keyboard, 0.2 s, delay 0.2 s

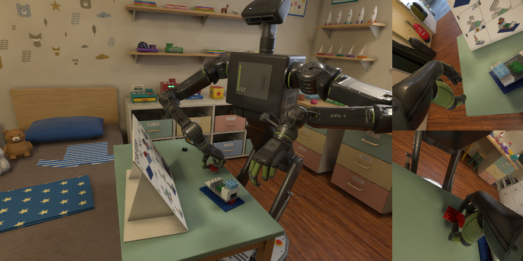R 101 538 939, 0 100 0, 98 0 18, 15, tips 18 24 107, 17 66 108, 6 43 67, -9 40 59, -21 39 54. L 222 396 639, 1 100 0, 82 -1 58, 30, tips 15 -24 124, 23 -69 125, 7 -70 126, -10 -40 66, -22 -39 59. Base. Camera 553, 1 35 94, 100 -4 0

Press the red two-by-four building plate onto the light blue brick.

R> r3 x15 middle 0 1 -1
